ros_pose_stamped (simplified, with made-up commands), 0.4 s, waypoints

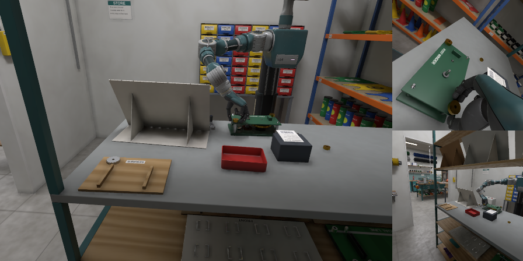R 510 -354 83, -1 -1 -100, 13 99 -2, 34, tips 15 22 124, 24 71 126, 6 71 125, -10 40 66, -22 39 60. Base. Camera 1528 -601 455, -92 5 -39, 5 100 2
pose: {position: {x: 0.5101, y: -0.3545, z: 0.0826}, orientation: {x: -0.064, y: -0.998, z: 0.007, w: 0.003}}
gripper: {position: 0.0337}
thumb: {thumb_x: 0.0148, thumb_y: 0.0225, thumb_z: 0.1243}
index: {index_x: 0.0240, index_y: 0.0712, index_z: 0.1256}
middle: {middle_x: 0.0063, middle_y: 0.0712, middle_z: 0.1249}
ring: {ring_x: -0.0101, ring_y: 0.0400, ring_z: 0.0657}
little: {little_x: -0.0215, little_y: 0.0389, little_z: 0.0596}
base: {forward: 0.0000, left: 0.0000, turn_left: 0.000}

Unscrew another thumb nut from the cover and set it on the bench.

pose: {position: {x: 0.5088, y: -0.3533, z: 0.0836}, orientation: {x: -0.418, y: -0.909, z: 0.004, w: -0.004}}
gripper: {position: 0.0233}
thumb: {thumb_x: 0.0148, thumb_y: 0.0275, thumb_z: 0.1243}
index: {index_x: 0.0240, index_y: 0.0652, index_z: 0.1256}
middle: {middle_x: 0.0063, middle_y: 0.0672, middle_z: 0.1249}
ring: {ring_x: -0.0102, ring_y: 0.0400, ring_z: 0.0652}
little: {little_x: -0.0209, little_y: 0.0390, little_z: 0.0590}
base: {forward: 0.0002, left: 0.0000, turn_left: 0.000}
